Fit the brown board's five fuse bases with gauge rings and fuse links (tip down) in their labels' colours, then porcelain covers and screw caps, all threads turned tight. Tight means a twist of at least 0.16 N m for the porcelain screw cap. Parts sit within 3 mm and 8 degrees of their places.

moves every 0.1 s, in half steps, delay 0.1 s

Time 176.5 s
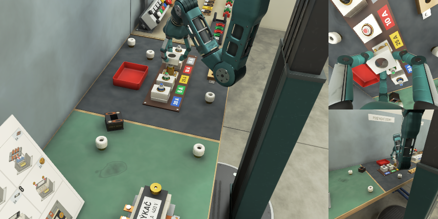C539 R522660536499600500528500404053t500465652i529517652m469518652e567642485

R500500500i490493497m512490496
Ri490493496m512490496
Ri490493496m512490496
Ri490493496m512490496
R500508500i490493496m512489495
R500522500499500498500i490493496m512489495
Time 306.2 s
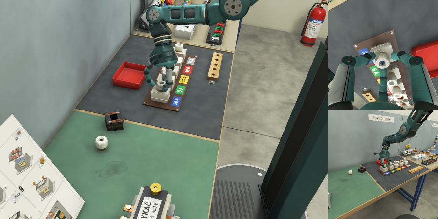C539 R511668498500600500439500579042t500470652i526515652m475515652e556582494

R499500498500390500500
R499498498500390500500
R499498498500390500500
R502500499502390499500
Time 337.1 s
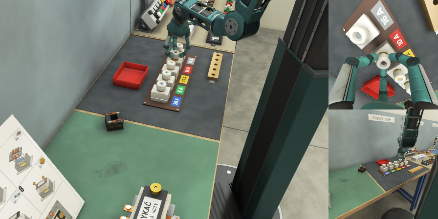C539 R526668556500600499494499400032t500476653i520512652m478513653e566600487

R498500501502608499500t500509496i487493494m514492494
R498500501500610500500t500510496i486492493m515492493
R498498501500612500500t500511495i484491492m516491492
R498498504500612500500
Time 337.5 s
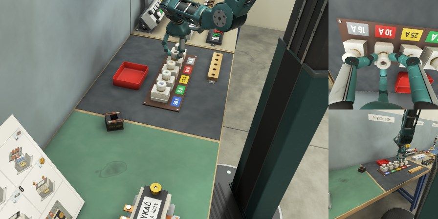C539 R526668556499600501423500436030t500477652i520511652m479512652e556596496

R498498504498612501500
R498498504498610501500
R498498504498610501500
R498498504498612501500
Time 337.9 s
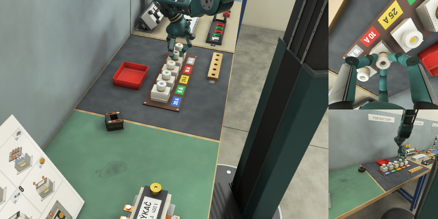C539 R526668555500600501401499514029t500477652i520511652m480512652e548587510

R501498504498612501500
R501498504498612501500
R501498504498610501500
R501498504499612503500
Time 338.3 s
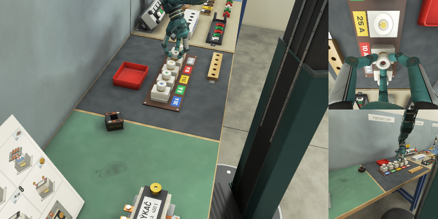C539 R526668556501600501444500583029t500477652i520511652m480512652e547581520

R501498504499612503500
R501498504499612503500
R501498504501612502500
R502498503501612502500
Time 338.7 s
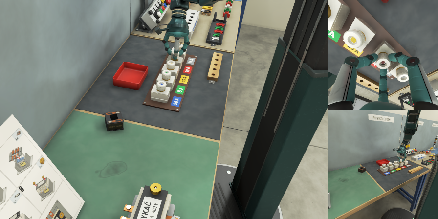C539 R525668556501600500523499597029t500477652i520511652m480512652e556586518

R502498503501612504500
R502498503501612504500
R501498502501612502500
R501498502501612502500
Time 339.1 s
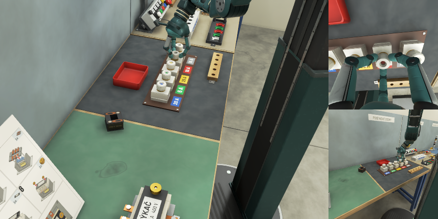C539 R526668556501600499588499548029t500477652i519511652m480512652e565595505

R501498502502612503500
R501498502504612502500
R501498502503612501500
R501498502503604501500
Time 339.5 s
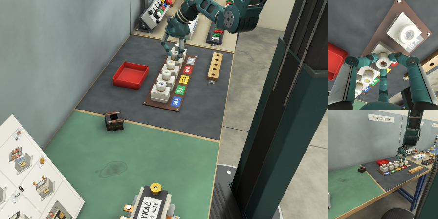C539 R526668556501600499594498467029t500477652i519511652m480512652e569600492

R502498499504594502500
R500498500504576502500
R498498501501540502500
R498498501501512502500t500510496i487492494m513492494
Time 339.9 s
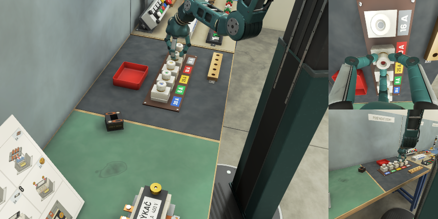C539 R526669556500600500565500424029t500477652i519511652m480512652e570601486

Rt500507497i491493495m510494496
Ri490493495
Ri490493495
Rt500506497i491494496m509495496
Rt500503499i496497499m504498499
R501498502500498500500t500499500i501500500m499500500
R500498500500484500500t500499500
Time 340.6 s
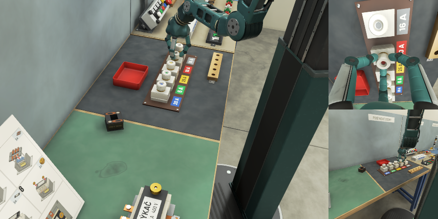C539 R526668556500600500564500423031t500477652i520512652m479512653e570601486

R500500500500464500500t500498500i502501500m499501500
R500500500500440500500t500498500m499501500
R502500499500418500500t500497500i503502500m497502500
R501500502500402500500
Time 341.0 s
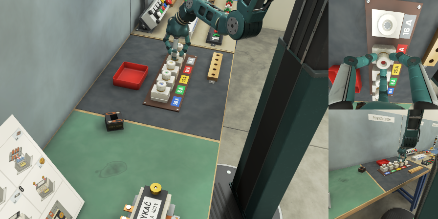C539 R526668556500600500586500450035t500474652i522513653m477513653e570600489

R499500503500394500500t500498501i503502500
R499500503500392500500t500498501
R499500503500390500500
R500500500500390500500t500499500
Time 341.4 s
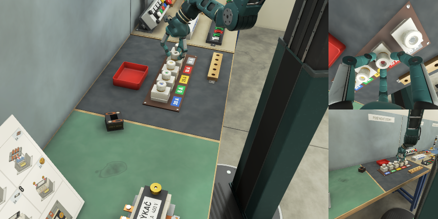C539 R526668556500600500596500526042t500471653i525515653m474515653e566596502

R500500500500390500500
R500500500499390498500
R498498501499390498500
R498498501500390500500
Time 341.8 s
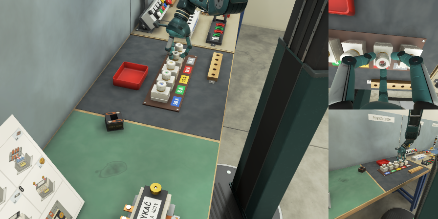C539 R526668556500600501545499589042t500471653i525515653m474515653e558588516

R499498498500390500500
R499498498499390498500
R499500498499390498500
R497500499500390500500
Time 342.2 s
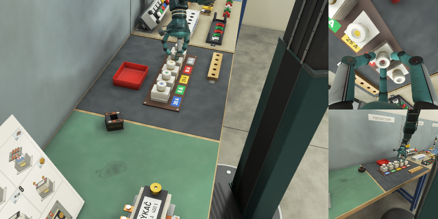C539 R526668556500600500464500593042t500471653i525515653m474515653e548580522

R499500498500390500500
R500500500502390499500
R502500499502390499500
R501500497502390499500
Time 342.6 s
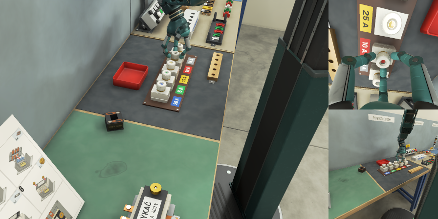C539 R525668556499600500407499536042t500471653i525515653m474515653e547585512

R501500497502390499500
R500500500501390497500
R500500500499390498500
R502500499500392500500
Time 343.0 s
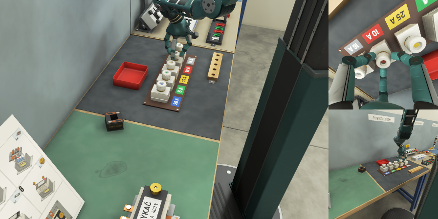C539 R525668556500600500411500455042t500471653i525515653m474515653e554594499

R502500499501390502500
R501500497500390500500
R501500497500390500500
R502500499501396502500
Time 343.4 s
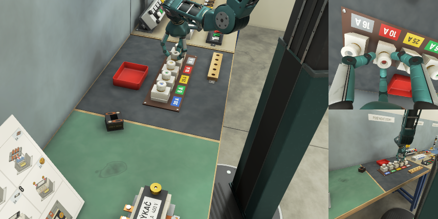C539 R525668556500600499474499404042t500471653i525515653m474515653e564600489

R503500501501406502500
R501500502502416499500
R499500503503448501500
hold
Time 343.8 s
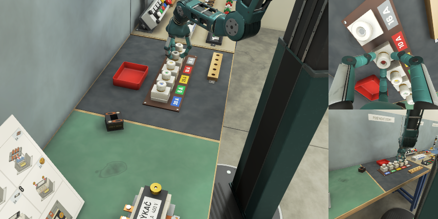C539 R525668556500600500539500408042t500471653i525515653m474515653e569601486

hold
hold
Rt500505500i495497500m505497500
R502500499499504498500
R502500499500508500500t500505500m505497500
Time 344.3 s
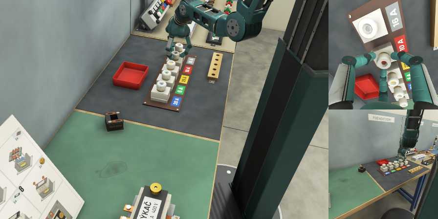C539 R526668556500600500541501409038t500473653i524514653m476514653e569601485

R500500500500512500500t500505500i495497500
R500500500500516500500t500505500i499500500m501499499
R500500500500526500500t500503498i496498498m506497497
R500502500500552500500t500507496i490494495m512493494
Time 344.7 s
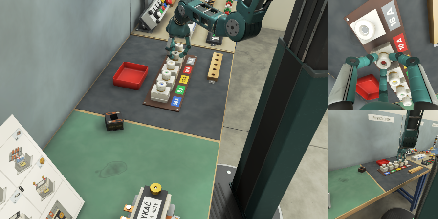C539 R526668556500600500531501405033t500477653i521512653m477513653e569601486

R500502500499580498500t500509496i487493494m515492494
R500500500500598500500
R498500501500608500500t500510496i487493494m515492494
R498500501500610500500t500511495i486492493m516491492
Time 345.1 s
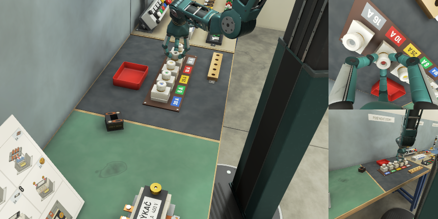C539 R526669556500600500470500405030t500477652i520511652m479512653e562599491

R498500501500610500500t500512495i484491492m518490492
R498500501500610500500m518490491
R497500502500612500500
R497500502500612500500i483491492
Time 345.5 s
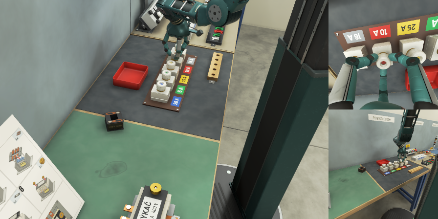C539 R526669556500600501409500458030t500478652i520512652m479512652e551592502

R498500504498610501500
R498500504499610503500
R498500504499612503500
R498500504499612503500
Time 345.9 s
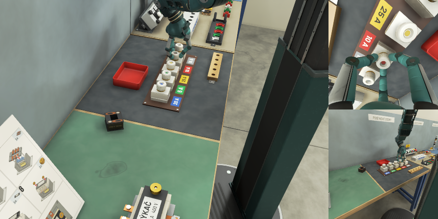C539 R526669555500600501408500538030t500478652i520512652m479512652e546583516

R499498506499612503500
R501498504499612503500
R501500504499612503500
R501500504499600503500
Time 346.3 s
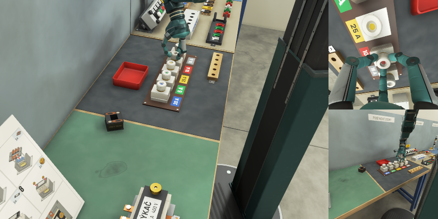C539 R526669555501600500466500594030t500477652i520512652m480512652e550581521

R501498504501582502500
R501500504501570502500
R501500504502566503500m516491492
R502500503502568503500
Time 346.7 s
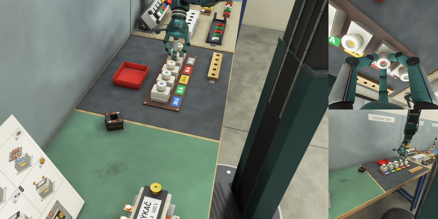C539 R525669556501600500525500597030t500477652i520512652m480512652e557586517

R502500503501568502500
R502500503501554502500
R499500503502538503500
R499500503502528503500
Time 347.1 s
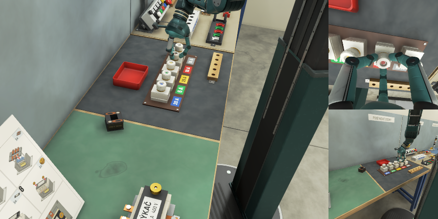C539 R526669556501600500562500578029t500477652i520512652m481511652e561591511

R499498503501524502500
R499498503501524502500
R499500503501524502500t500513494i483490491m514492493
R499500503501524502500
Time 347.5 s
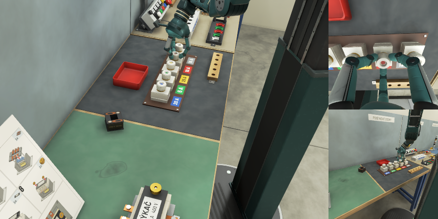C539 R526669556500600500575500566029t500477652i520511652m481511652e563593509

R499498503501524502500
R499498503501524502500
R500500500500496500500
hold
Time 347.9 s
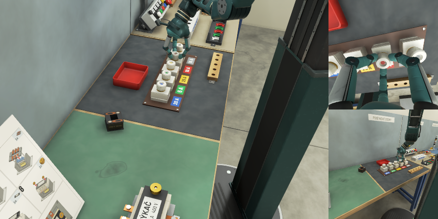C539 R526669556500600500583500556029t500477652i520511652m480511652e564594507

hold
R500500500
Ri485490492
R500500500500506500500
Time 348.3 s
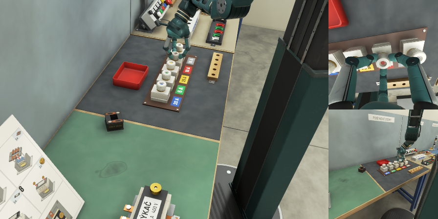C539 R526669556500600500580500560029t500477652i519511652m480511652e564593508

R500500500500528500500i485490492m514492494
R500500500500552500500i485490492
R500500500500560500500i485490492
R502500499500552500500i485490492m516491493
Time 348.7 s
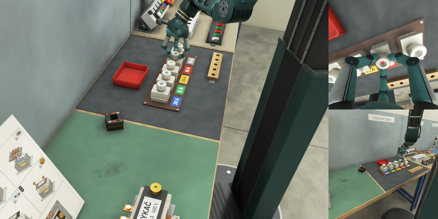C539 R526669556500600499594500534030t500476652i519511652m479512653e566596502

R499500498501532502500i486490492
Rt500514494i486490492
Ri486490492
Ri486490492
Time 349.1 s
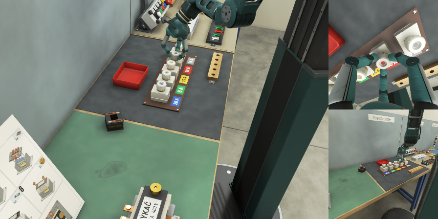C539 R526669556499600500598501521029t500477652i519511652m480512653e567597500

Rt500510496i489492495m512493495
Rt500503499i496497499m504498499
Rt500499500i501500500m499500500
Rt500499500
Rt500498500i501501500m499501500
Rt500498500i502501500m498501500
Rt500494500i505503500m494503500
Rt500492500i509505500m492505499
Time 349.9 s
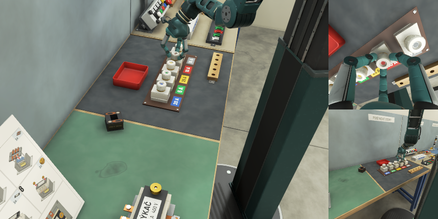C539 R525669556499600500598501520037t500473652i522513652m476514653e567597499

Rt500493500i507504500m494504499
hold
hold
Rt500499500
R500498500
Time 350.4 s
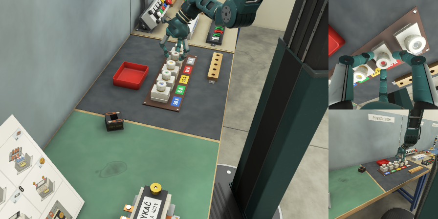C539 R525669556499600500598501520051t500466652i529517652m470517652e567597499

R500486500
R503468498
R508442487
R515420475499500498500
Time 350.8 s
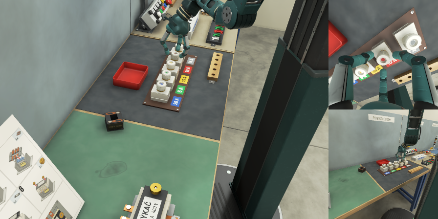C539 R526662555499600500598501520052t500466652i529517652m470517652e568598497

R521414464
R527416457
R528430456
R523450463
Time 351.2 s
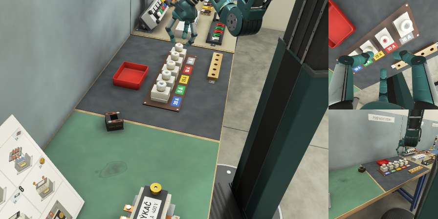C539 R532644546500600500598500520052t500466652i529517652m470517652e572600489

R513480477499500498500
R505504489
R501510497
hold
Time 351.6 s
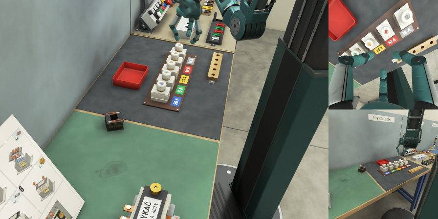C539 R533643543500600500598500520052t500466652i529517652m470517652e573601487

hold
R500500500
hold
hold
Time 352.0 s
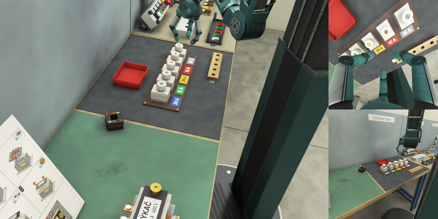C539 R533643543500600500598500520052t500466652i529517652m470517652e573601487

hold
hold
hold
hold
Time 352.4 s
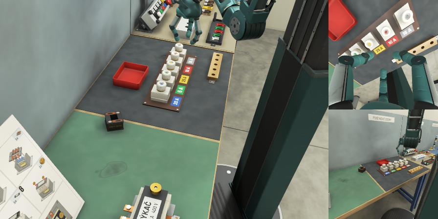C539 R533643543501600500598500520052t500466652i529517652m470517652e573601487

done
